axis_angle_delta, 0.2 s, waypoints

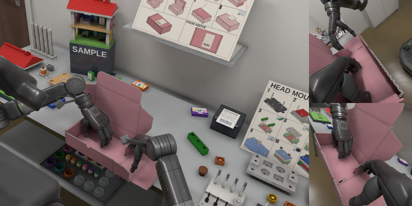R 500 -90 51, -7 27 -96, 84 53 9, 85, tips 15 -3 124, 21 96 125, 5 98 125, -13 98 121, -27 98 106. L 518 95 17, -3 -1 -100, 4 100 -1, 69, tips 15 -5 124, 21 -89 125, 4 -89 125, -12 -90 122, -27 -90 109. Base. Camera -128 -418 793, 75 33 -58, 48 -87 13

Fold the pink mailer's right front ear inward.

right position: -1.4 -2.5 0.7; rotation: 0.57 -0.82 0.04 14.8; thumb: 0.0 0.1 0.0; index: 0.0 0.0 0.0; middle: 0.0 0.0 0.0; ring: 0.0 0.0 0.0; little: 0.0 0.0 0.0
left position: -0.1 0.1 -0.6; rotation: 0.90 0.43 0.11 1.0; gripper: 7.3; thumb: -0.1 0.0 0.0; index: 0.0 0.0 0.0; middle: -0.1 -0.5 0.1; ring: 0.0 0.0 0.0; little: 0.0 -0.2 0.0
base: 0.0 0.0 0.0
